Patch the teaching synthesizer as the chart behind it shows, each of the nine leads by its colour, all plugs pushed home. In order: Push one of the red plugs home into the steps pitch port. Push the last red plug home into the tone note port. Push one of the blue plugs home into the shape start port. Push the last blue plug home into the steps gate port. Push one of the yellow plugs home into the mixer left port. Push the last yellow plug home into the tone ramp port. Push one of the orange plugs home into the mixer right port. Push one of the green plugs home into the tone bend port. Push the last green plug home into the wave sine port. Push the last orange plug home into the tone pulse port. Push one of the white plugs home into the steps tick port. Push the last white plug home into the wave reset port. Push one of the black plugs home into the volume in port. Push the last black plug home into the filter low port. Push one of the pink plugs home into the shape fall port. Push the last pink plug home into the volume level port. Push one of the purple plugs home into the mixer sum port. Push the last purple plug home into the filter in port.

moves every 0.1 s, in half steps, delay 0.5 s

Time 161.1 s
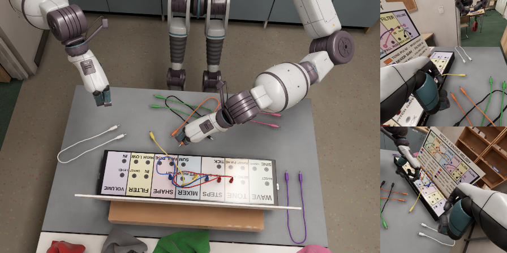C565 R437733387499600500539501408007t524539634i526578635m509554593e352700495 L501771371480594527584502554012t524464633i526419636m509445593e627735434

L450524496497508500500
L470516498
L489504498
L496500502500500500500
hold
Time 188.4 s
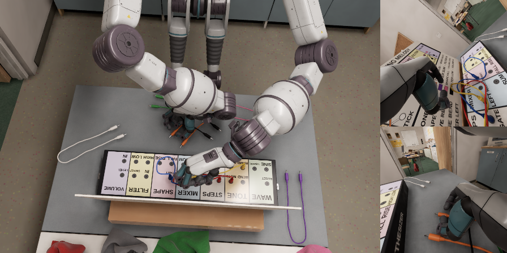C565 R491802386458579455426498567011t527536632i527580634m509554593e454690398 L506755319477587457593533517012t524464634i526419636m509446593e617735427

Ri500496501
Rt497502501i500496501
Rt498503500i501495500
Ri501495500
Rt497503501i500495501
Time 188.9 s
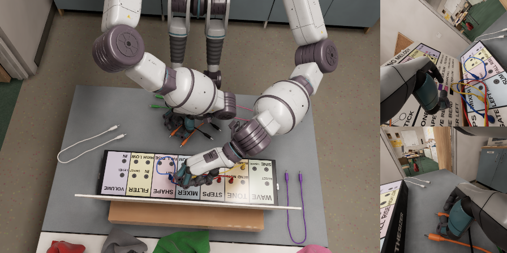C565 R491802386458579455426498567007t527538632i527577635m509554593e454690398 L506755319477587457593533517012t524464634i526419636m509446593e617735427

Rt497503501i500496501
Rt498500501i500499500
Rt498504499i501497498m500500498
R496508499t498506498i501494497m500499496
R496504499t498507498
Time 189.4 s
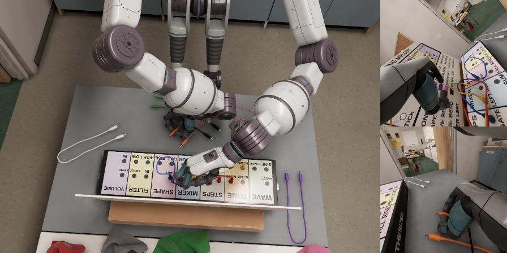C565 R491802386458579455426498567002t527541632i528571635m509554593e454690398 L506754319477587457593533517012t524464634i526419636m509446593e617735427

R494498500m500500496
R494492500m500500496
R497488500m500500496
R500482500t500504499i501496498m500500496
R502476501t500502499i500498499m500500496
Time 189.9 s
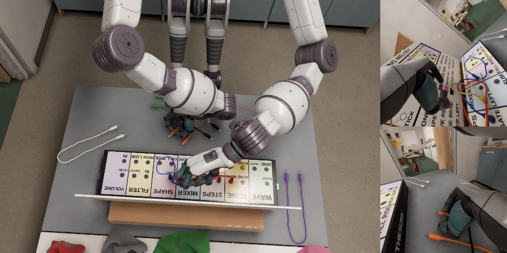C565 R491802386458579455426498567000t527542632i528568635m509554590e454690398 L506754319477587457593533517012t524464634i526419636m509446593e617735427

R502462501m500501497
R500454500
R500460500m500501500
R499476502
Rm500500501
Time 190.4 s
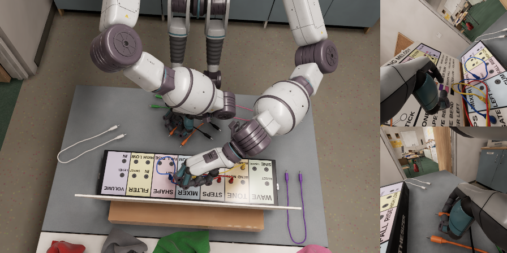C565 R490799385457579456426498567000t524542633i527568635m509554584e453688398 L506754319477587457593533517012t524464634i526419636m509446593e617735427

R501498498
hold
hold
L509498505503498500500
Rt501504499i501496498 L516494512504496498500
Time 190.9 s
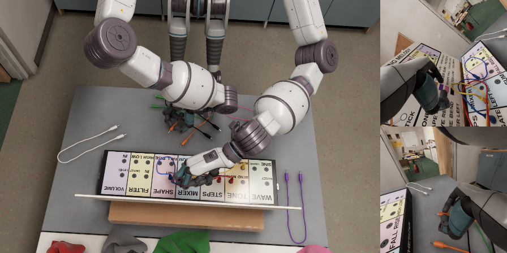C565 R490789386458579456426498567000t524542633i527568635m509555582e450682397 L506754319477587457593533517012t524464634i526419636m509446593e617735427

Rm500501498 L534488522505492497500
Rt501505498i501495498 L552484532507486495500
R503494503501502498500m500501497 L569478542510482495500
R509482505504504495500 L578474550512480495500
R517466507508510491500 L586470554515478495500
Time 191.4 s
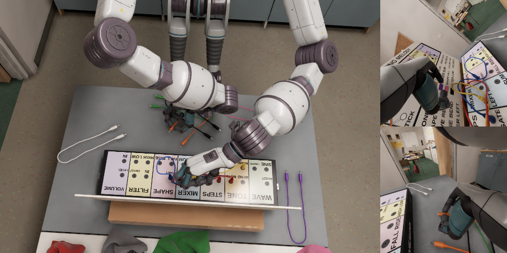C565 R490789385457579456426498567000t524542633i527568635m509555582e450682397 L507754319477588458593533519012t524464634i526419636m509446593e618735428

R523452513513516488500e482474500 L587470555515476495500
R531436516517520483500t501506498e474468499 L587470555517476496500
R535424518520524480500i501494497e467468501 L588470554517476496500
R538420517520526477500t501508497i501493496e462472504 L588472554517474496500
R538418517518526476500e462468504 L588470554518474497500
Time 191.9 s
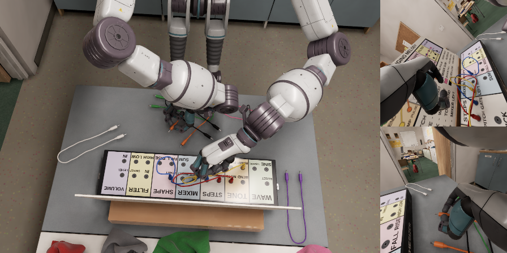C565 R491787386458580457427498568000t524542633i528568636m509556579e449681396 L522749328485591462590528532012t524464634i526419636m509446593e630733434

R538416520518526476500t501509496i502491495e472444502 L588470554518476497500
R537418522518526473500t501510496i502490495e470444503 L588472554518476497500
R538416520517526472500e461462508 L590468552518474500500
R537418522517526472500t501510495e453482512 L590470555517474502500
R537418522515528474500e451488513 L588470554517474502500
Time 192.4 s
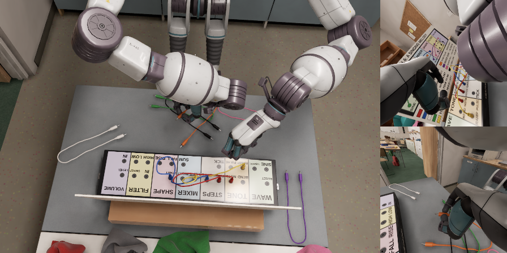C565 R500770391465591477440498580000t524543633i527568636m509556579e442673397 L545741344496596472581520555012t524464634i526419636m509446593e648726447

R534418522514528472500e451488516 L585470551517476502500
R534424522511524472500e451490516 L576476543514478502500
R532428518510522474500e456492514 L563480537511482502500
R531432514508522475500e463494512 L544486526510488501500
R532432509507520477500e465508512 L525490514507492501500
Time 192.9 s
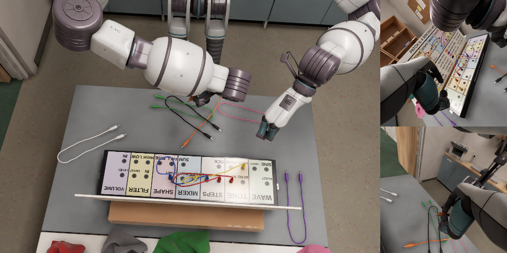C565 R511749398485599497460497592000t524543633i528568636m509556579e432662398 L569734359500599487566510574012t524464634i526419636m509446593e665714461

R533428505506518478500 L512496505
R536422502506518478500
R540410497504518477500e485482508
R543404493503518479500e492476506
R546402487502518480500e499474502
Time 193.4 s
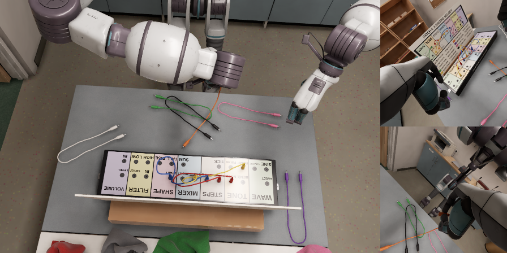C565 R522727404510599506482496598000t524543633i528568636m509556579e419659402 L588727371499600498551502586012t524464634i526419636m509446593e678698476

R547404486503516481500e507474498
R548410481502514483500e512476495
R550412477499512483500e518474495
R555424479500512484500e525478493
R560428478500512484500e531478492
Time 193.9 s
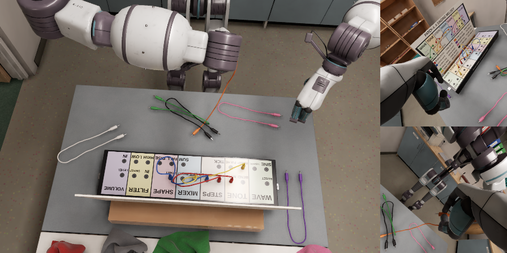C565 R533703403529595506497495600000t524543633i528568636m509556579e416654404 L588727371499600499550501587012t524464634i526419636m509446593e678697476

R564440476499512486500e535482491
R565454475498512487500e537488488
R564466476498510487500e539494486
R559474475498508487500e536496489
R551486475498508490500
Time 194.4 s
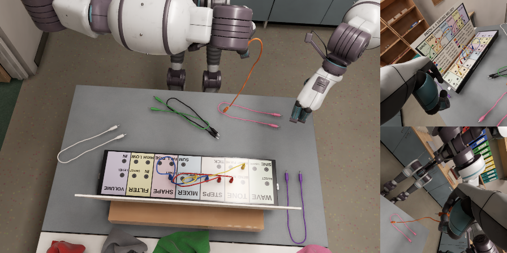C565 R547680398543590502509494599000t524543633i528568636m509556579e422647402 L588727371499600499550501587012t524464634i526419636m509446593e678697476

R538498475498510490500
R521514470498510490500
R506524466496510489500
R491538462496510489500t501509496i502492495e473534503
R476550460498510487500t501506498i501495497m500500499e461540508
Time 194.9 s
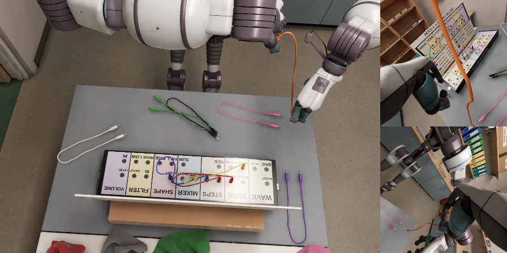C565 R564669391552585497517493598000t524543633i528568636m509556579e433645399 L589727371499600499550501587012t524464634i526419636m509446593e678697476

R459562459498508487500t500505498e448552513
R446572458496508489500e442558518
R439580457496510489500e438562522
R436582457496510489500e437562527
R435582456497510492500e441562528
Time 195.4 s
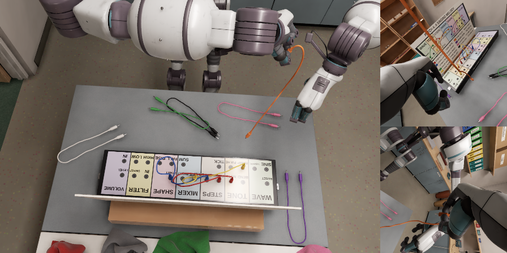C565 R568675383558581491525493597000t525543633i528568636m509556579e429653399 L589727371499600499550501587012t524464634i526419636m509446593e678697476

R435584456497510492500e447562530
R435582456495510490500e450560533
R435580456495510490500e451556534
R435584456497510492500e457556534
R435586456497510492500e462556534
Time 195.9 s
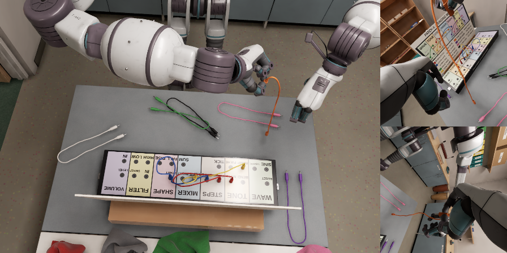C565 R555692372565574484531493595000t524543634i528568636m509556578e416666404 L589727371499600499550501587012t524464634i526419636m509446593e678697476

R436582457495510490500e467552535
R436584457495510490500e470552535
R436582457495510490500e475550534
R435582456495512490500e479548532
R435582456495510490500t501505497e485548529
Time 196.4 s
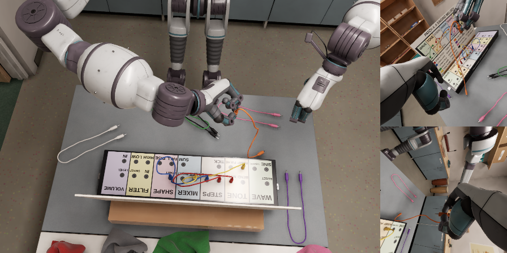C565 R536716358570567475540492592000t524543634i528568636m509556578e401685414 L588727371499600499550501587012t524464634i526419636m509446593e679697476

R436586457495510493500m500500501e490550526
R439586457494510492500e496552526
R444578461494510492500e503552527
R464552477t501507497e504536517
Rt501508497i501494497
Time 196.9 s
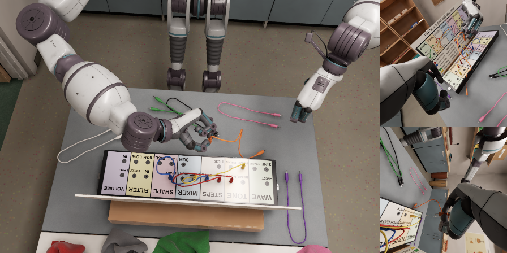C565 R520738346574559466547492588000t524543634i528568636m509556578e395698423 L589727371499600499550501587012t524464634i526419636m509446593e678697476

R503500500499502502500t501509496i501493496
Rt501506498i501495498m500500499
Rt501505498i501496498
hold
hold
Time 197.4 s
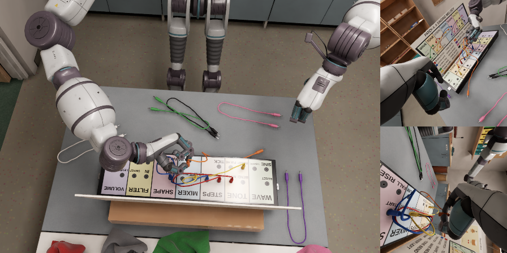C565 R506756337575553460552491585000t524542633i528568636m509556579e396709427 L588727371499600499550501587012t524464634i526419636m509446593e678697476

R487532491498502499500e512532511
R475564483498504496500e521554516
R477584487i500495497m500500501e523552513
R488574489t501507497i501494497e522536506
R495556496t501506497i501495497e519522503
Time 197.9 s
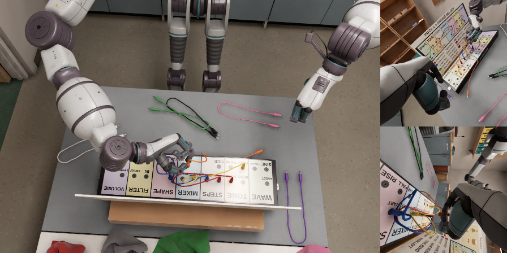C565 R507756337574553459553492585000t524543633i528568636m509556578e396709427 L589727371499600499550501587012t524464634i526419636m509446593e678697476

R498540499e513514503
R500518500t500506498i501494497e506506502
R502508501500502500500i501495497e500502503
hold
hold
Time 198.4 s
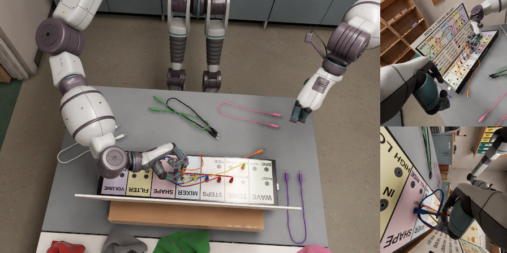C565 R503770334575551458553491584000t524543633i527568636m509556579e400718429 L588727371499600499550501587012t524464634i526418636m509446593e679697476

hold
R500504500503500500500
R501506498506500500500
R500512497507500498500
R498518499e517518502
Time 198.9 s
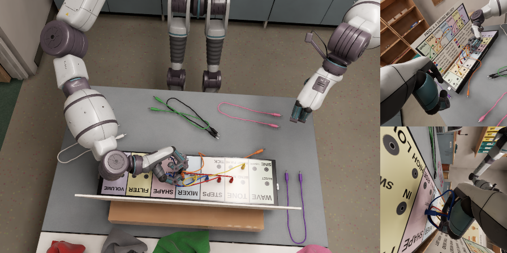C565 R503775334574551457554491583000t524543634i528568636m509556579e402720430 L589727371499600499550501587012t524464634i526419636m509446593e678697476

R500520500e516524506
R500514500e512520505
R500508500
Ri501493497
Rt502507497i501492496
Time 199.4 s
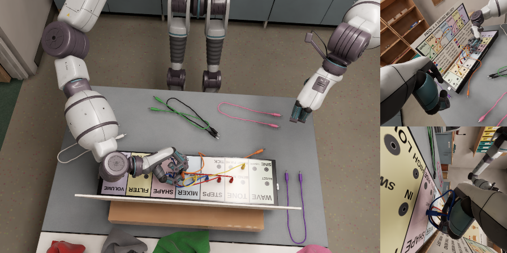C565 R503777333575552459554488583000t524543634i528568636m509556579e405722429 L589727371499600499550501587012t524464634i526419636m509446593e678697476

Rt502508497
Rt503510496i502490495 L498500499
Rt503511495i502489494 L493504496497500500500
L485508492493498499500
L471518485487496499500
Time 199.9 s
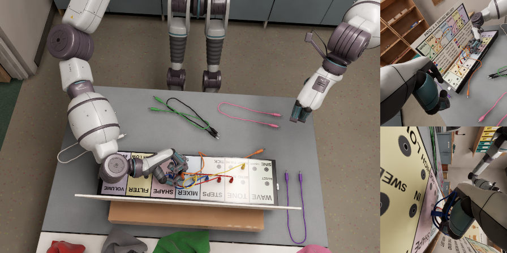C565 R503779334575552459554488583000t523543633i528568636m509556579e406724430 L588727371499600499550501587012t524464634i526419636m509446593e678697476

L458526479480496498500
L439538473473496497500
L426544469466492497500
L417550464463490497500
L414550464460490497500
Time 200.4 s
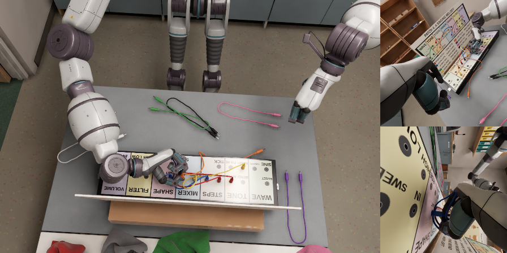C565 R502779334575552459554488583000t523543633i527568636m509556579e406724430 L586728370500600496549504587012t524464634i526419636m509446593e677701475

L413552463460488497500
L413554463461486495500
L413554463461486495500
L413554463461484495500
L413556463461484495500
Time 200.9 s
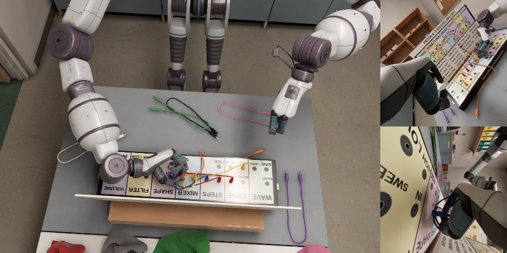C565 R503780333575552459554488583000t523543633i527568636m509556579e406724430 L569739360502595470544526586012t524464634i526418636m509446593e663724471

L411556465461482495500
L414554464461482495500
L416554466463482497500
L427546471469484496500e374554525
L440536477476488497500
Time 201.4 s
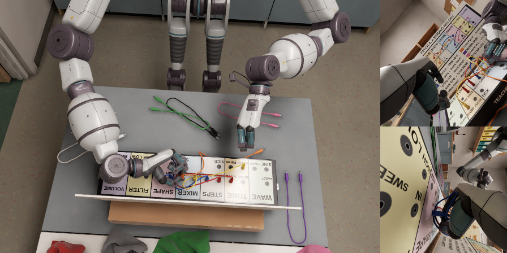C565 R503780333575552459554488583000t523543633i527568636m509556579e406724430 L547751349510580441534553578012t524464634i526418636m509446593e632756473

L462524483483492498500
L477516490490494499500
Rt502509496i502491495 L490508496494496500500
Rt501506498i501493497m500500499
Rt501505498i501494497
